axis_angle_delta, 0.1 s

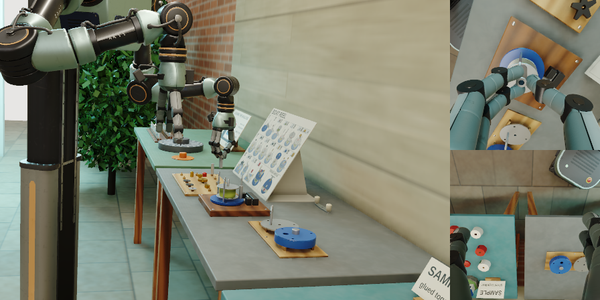R 384 -371 349, 3 0 -100, -50 87 -1, 126, tips 0 -75 146, 12 74 147, -12 74 147. L 354 312 181, 0 0 -100, 61 79 0, 0, tips 0 9 146, 12 -9 147, -12 -7 147. Base. Camera 737 -1466 519, -20 96 -18, 97 22 7

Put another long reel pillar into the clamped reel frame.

right position: 0.0 0.0 0.0; thumb: 0.0 0.0 0.0; index: 0.0 0.0 0.0; middle: 0.0 0.0 0.0
left position: 0.3 -1.0 -0.1; rotation: -0.48 0.77 -0.42 0.1; gripper: 0.0; thumb: 0.0 -0.4 -0.2; index: 0.0 0.5 -0.2; middle: 0.0 0.1 -0.1
base: 0.0 0.0 0.0
